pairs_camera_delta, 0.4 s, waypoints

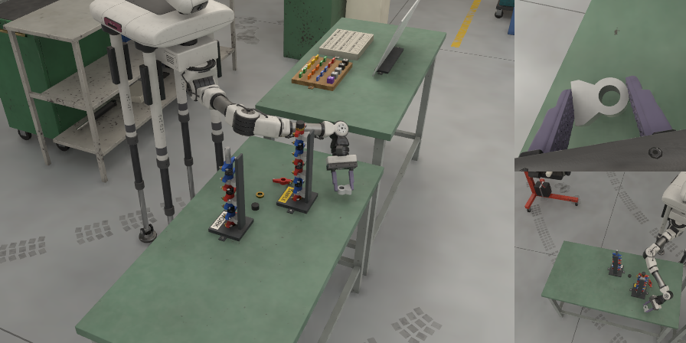R 329 61 2145, 8 98 -17, -100 7 -6, 50. Base. Camera 1354, -2 -82 -58

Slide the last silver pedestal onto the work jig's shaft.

position x=-58 y=-67 z=+82 rotation rx=+0.0 ry=-1.3 rz=-0.7 grip=-10 | base forward=+0 left=+0 turn_left=+0.0
